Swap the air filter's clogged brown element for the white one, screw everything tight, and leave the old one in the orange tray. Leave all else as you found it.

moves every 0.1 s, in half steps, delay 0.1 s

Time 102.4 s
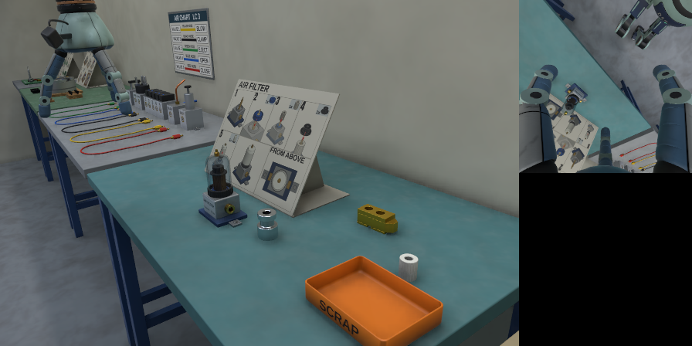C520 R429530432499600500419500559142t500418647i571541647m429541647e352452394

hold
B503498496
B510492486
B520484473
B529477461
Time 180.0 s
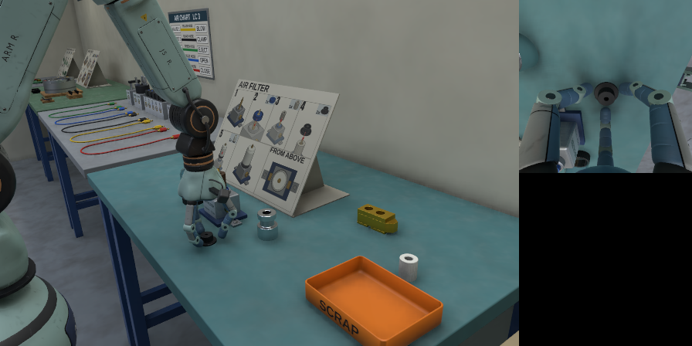C520 R469603444500600500400499491044t500470646i527515646m474515646e433465419

R502496499
R500478500500504500500
R500454500500506500500
R500426500500508500500
R500406500500512500500
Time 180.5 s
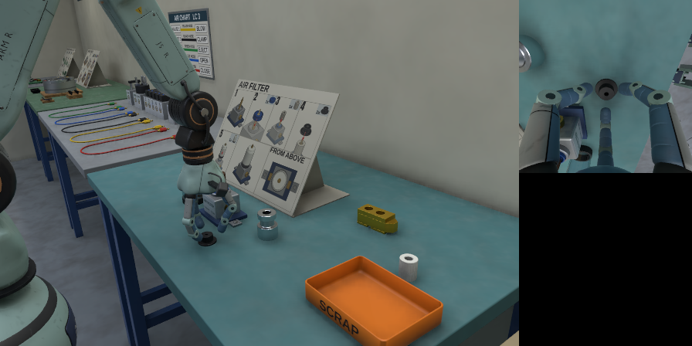C520 R469598444500600500400500494044t500470646i526515646m474515646e430462416

R501402508501512502500
R502408523501512502500
R508428550498512501500
R515452575498512501500
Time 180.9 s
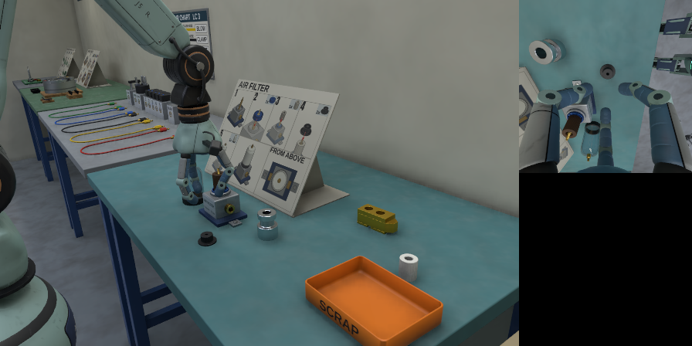C520 R469577446500600501400500503044t500470646i526515646m474515646e417456408

R518468589501510502500
R516478590501510502500
R515494580501510502500
R512514568502510499500
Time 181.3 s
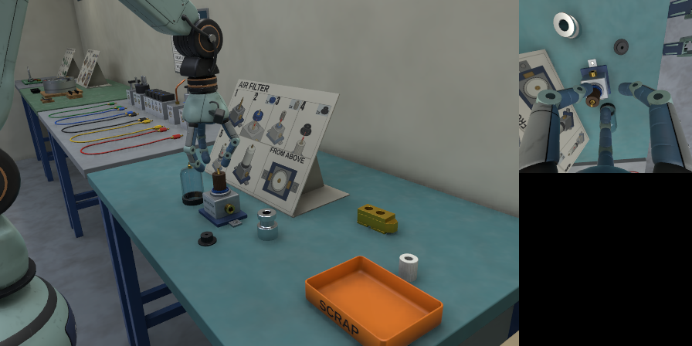C520 R473569464499600499401500511044t500470646i526515646m474515646e421458413

R508540544502510499500
R504558518502508499500
R501556504502506499500
R500542500500506500500
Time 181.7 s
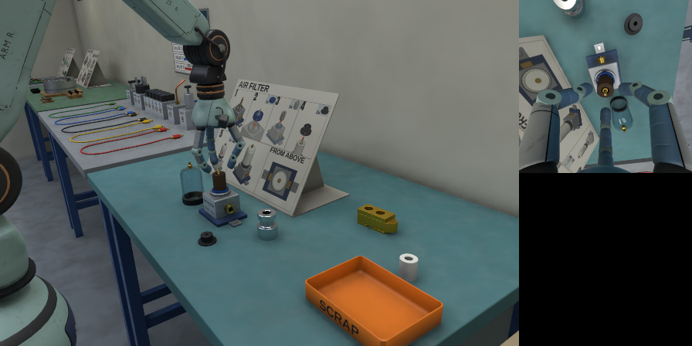C520 R474577474499600500402499518044t500470646i526515646m474515646e427463422

R500524500
hold
hold
hold
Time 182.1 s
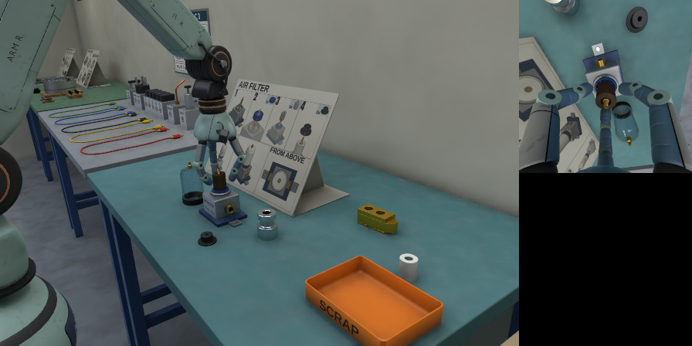C520 R474583474499600499402499521044t500470646i526515646m474515646e429465424

Rt500504500i496498500m504498500
hold
Rt500504500
Rt500504500i496498500m503498500
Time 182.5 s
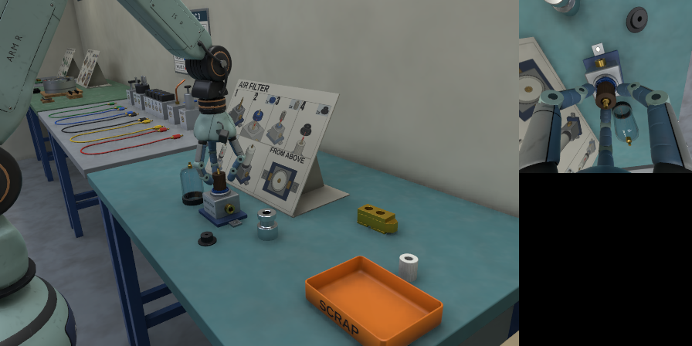C520 R474583474499600500402499521037t500473646i523514646m477513646e429465424

Rt500504500i496498500m503498500
Rt500504500i496498500m503498500
Rt500504500i496498500m504498500
Rt500504500i496497500m504498500
